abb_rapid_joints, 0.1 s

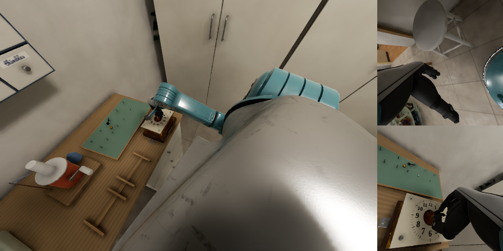R joints 10 27 -9 123 7 -89 36, 454 -301 872, 2 0 -100, 95 -31 2, 2, tips 18 34 106, 19 57 107, 7 45 63. L joints -17 36 -34 101 7 -83 80, 103 306 611, -63 -10 -77, -52 -68 51, 96, tips 15 12 123, 21 -106 124, 4 -106 125. Torso joints 320. Base. Camera 103 -59 1364, 31 -46 -83, -83 -56 0
T_ROB_R: MoveAbsJ [10.4,27.2,-8.7,123.2,7.2,-89.1,36.4], vmax, fine, tool0;
T_ROB_R: g_MoveTo 1.8;
T_ROB_R: Set_thumb [17.9,34.1,106.0];
T_ROB_R: Set_index [18.5,57.2,107.1];
T_ROB_R: Set_middle [6.6,44.6,63.3];
T_ROB_L: MoveAbsJ [-16.9,36.4,-34.5,101.2,7.2,-82.9,80.2], vmax, fine, tool0;
T_ROB_L: g_MoveTo 96.0;
T_ROB_L: Set_thumb [15.2,11.9,123.1];
T_ROB_L: Set_index [21.2,-105.6,124.2];
T_ROB_L: Set_middle [4.1,-106.2,125.3];
Set_torso [320.5];
Set_base [0.0,0.0,0.0];

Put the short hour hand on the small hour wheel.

T_ROB_R: MoveAbsJ [10.2,27.2,-8.8,123.0,7.0,-88.6,36.4], vmax, fine, tool0;
T_ROB_R: g_MoveTo 0.0;
T_ROB_R: Set_thumb [17.7,38.3,104.4];
T_ROB_R: Set_index [19.3,51.8,104.1];
T_ROB_R: Set_middle [6.6,44.6,63.2];
